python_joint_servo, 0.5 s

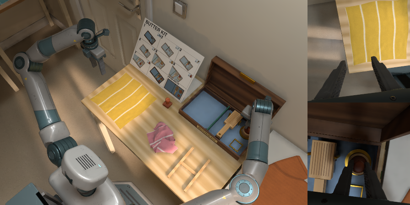R joints 107 29 -98 59 -83 89 -151, 797 -285 71, 17 0 -98, 0 -100 0, 24. L joints 146 64 -111 102 -60 114 -140, 456 437 230, 0 0 -100, 0 -100 0, 60. Torso joints 452. Base. Camera 74 -357 1259, 36 38 -85, 70 -71 -2
right.servo_j([1.863, 0.515, -1.704, 1.034, -1.446, 1.556, -2.628])
right.gripper.move(0.024)
left.servo_j([2.546, 1.109, -1.942, 1.775, -1.044, 1.981, -2.441])
left.gripper.move(0.060)
torso.move(0.452)
base.move(0.000, 0.000, 0.000)

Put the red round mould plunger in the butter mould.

right.servo_j([1.849, 0.520, -1.706, 1.048, -1.453, 1.541, -2.619])
right.gripper.move(0.000)
